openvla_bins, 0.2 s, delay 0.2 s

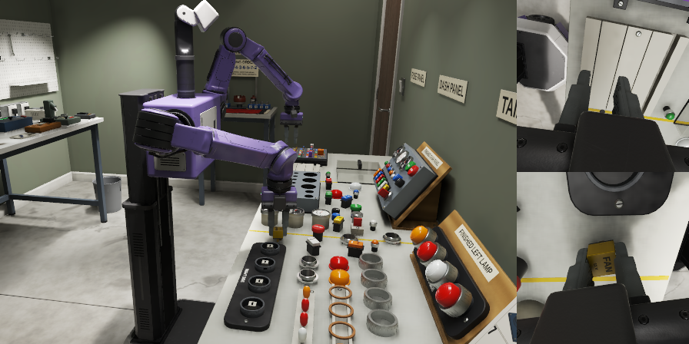R 55 163 1155, -1 96 28, -100 -1 -1, 27. L 143 -138 1815, -1 96 29, 99 6 -16, 28. Base. Camera 520, 1 -96 -29

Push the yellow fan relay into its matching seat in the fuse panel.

127 102 120 128 126 127 0 128 128 128 128 128 128 77 128 128 128
